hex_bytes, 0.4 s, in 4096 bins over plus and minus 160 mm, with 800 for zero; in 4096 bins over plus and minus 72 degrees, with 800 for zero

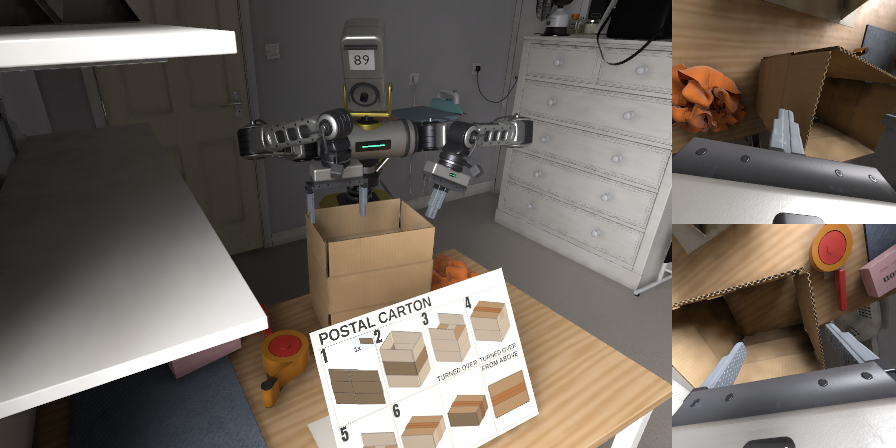R -5 422 914, 1 100 0, -97 1 -25, 110. L 232 464 998, -36 89 -28, -87 -43 -23, 0. Base. Camera 1495, -1 44 90, 100 2 0

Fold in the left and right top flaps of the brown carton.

80083E81D8017F680000981082D81F8067F47FAFFF800800800
